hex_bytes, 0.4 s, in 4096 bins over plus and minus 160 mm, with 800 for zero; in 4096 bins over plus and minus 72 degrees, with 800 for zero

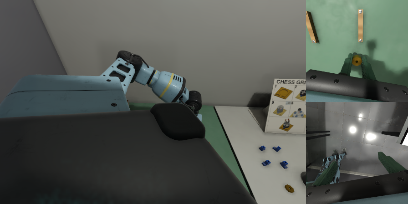R 458 190 -458, 0 100 0, 34 0 -94, 110. L 175 576 445, 1 100 1, -95 0 30, 24. Base. Head 70 40. Camera 624, 0 64 76, 100 0 0

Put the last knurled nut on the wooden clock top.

800800800800800800000745C4669C7FA807566FF3800800800800800
